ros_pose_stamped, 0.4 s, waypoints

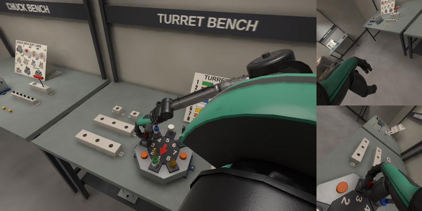R 406 -403 116, -2 2 -100, 99 15 -2, 33, tips 14 21 124, 24 68 125, 7 70 126, -10 42 56, -22 42 51. L 455 406 448, -1 0 -100, -100 -1 1, 43, tips 15 -17 125, 24 -76 125, 6 -76 125, -10 -41 66, -22 -39 59. Base. Head -51 38. Camera 56 -68 679, 49 -61 -62, -78 -63 0
right_pose: {position: {x: 0.4060, y: -0.4035, z: 0.1164}, orientation: {x: -0.651, y: -0.759, z: -0.002, w: 0.015}}
right_gripper: {position: 0.0330}
right_thumb: {thumb_x: 0.0139, thumb_y: 0.0209, thumb_z: 0.1243}
right_index: {index_x: 0.0241, index_y: 0.0676, index_z: 0.1251}
right_middle: {middle_x: 0.0067, middle_y: 0.0702, middle_z: 0.1257}
right_ring: {ring_x: -0.0101, ring_y: 0.0422, ring_z: 0.0564}
right_little: {little_x: -0.0217, little_y: 0.0418, little_z: 0.0513}
left_pose: {position: {x: 0.4551, y: 0.4056, z: 0.4479}, orientation: {x: 0.711, y: -0.704, z: -0.005, w: 0.002}}
left_gripper: {position: 0.0433}
left_thumb: {thumb_x: 0.0153, thumb_y: -0.0174, thumb_z: 0.1245}
left_index: {index_x: 0.0237, index_y: -0.0758, index_z: 0.1254}
left_middle: {middle_x: 0.0064, middle_y: -0.0757, middle_z: 0.1254}
left_ring: {ring_x: -0.0101, ring_y: -0.0406, ring_z: 0.0663}
left_little: {little_x: -0.0215, little_y: -0.0385, little_z: 0.0595}
base: {forward: 0.0000, left: 0.0000, turn_left: 0.000}
head: {pan: -0.894, tilt: 0.664}

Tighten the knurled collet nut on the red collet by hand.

right_pose: {position: {x: 0.4062, y: -0.4031, z: 0.1171}, orientation: {x: -0.803, y: -0.596, z: -0.004, w: 0.008}}
right_gripper: {position: 0.0182}
right_thumb: {thumb_x: 0.0197, thumb_y: 0.0578, thumb_z: 0.1113}
right_index: {index_x: 0.0211, index_y: 0.0504, index_z: 0.1192}
right_middle: {middle_x: 0.0058, middle_y: 0.0490, middle_z: 0.1173}
right_ring: {ring_x: -0.0100, ring_y: 0.0427, ring_z: 0.0560}
right_little: {little_x: -0.0213, little_y: 0.0418, little_z: 0.0512}
left_pose: {position: {x: 0.4547, y: 0.4061, z: 0.4479}, orientation: {x: 0.711, y: -0.704, z: -0.005, w: 0.002}}
left_middle: {middle_x: 0.0063, middle_y: -0.0761, middle_z: 0.1252}
left_ring: {ring_x: -0.0102, ring_y: -0.0407, ring_z: 0.0661}
left_little: {little_x: -0.0210, little_y: -0.0386, little_z: 0.0592}
base: {forward: -0.0001, left: 0.0000, turn_left: 0.000}
